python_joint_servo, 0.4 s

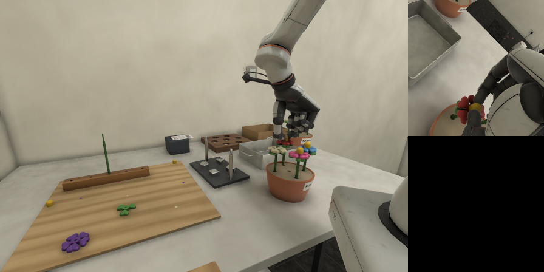R joints 46 4 131 -59 59 94, 269 -372 171, 2 9 -100, -59 -80 -8, 3, tips 25 50 154, 25 83 156, 9 64 89, -15 61 80, -31 60 72. Torso joints 582. Base. Camera 290 298 365, 37 -89 -27, -92 -38 -1
arm.servo_j([0.801, 0.064, 2.285, -1.035, 1.028, 1.640])
arm.gripper.move(0.003)
arm.move_thumb(0.025, 0.050, 0.154)
arm.move_index(0.025, 0.083, 0.156)
arm.move_middle(0.009, 0.064, 0.089)
arm.move_ring(-0.015, 0.061, 0.080)
arm.move_little(-0.031, 0.060, 0.072)
torso.move(0.582)
base.move(0.000, 0.000, 0.000)

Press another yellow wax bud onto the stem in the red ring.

arm.servo_j([0.802, 0.077, 2.288, -1.039, 1.014, 1.656])
arm.gripper.move(0.004)
arm.move_thumb(0.025, 0.049, 0.154)
arm.move_index(0.026, 0.084, 0.156)
